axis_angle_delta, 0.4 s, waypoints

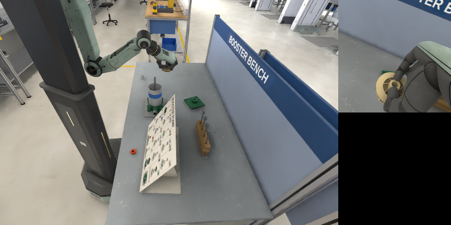R 312 -363 297, 30 12 -95, 47 -88 4, 7, tips 23 37 128, 24 72 131, 8 54 76, -14 51 67. Base. Camera -569 -734 808, 68 26 -68, 40 -92 4

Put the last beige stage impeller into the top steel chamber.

position: -6.9 5.2 -1.8; rotation: 0.04 0.03 1.00 13.4; gripper: 0.0; thumb: 0.1 1.0 -0.4; index: 0.2 -1.0 -0.5; middle: 0.0 0.0 0.0; ring: 0.0 0.0 0.0
base: 0.0 0.0 0.0
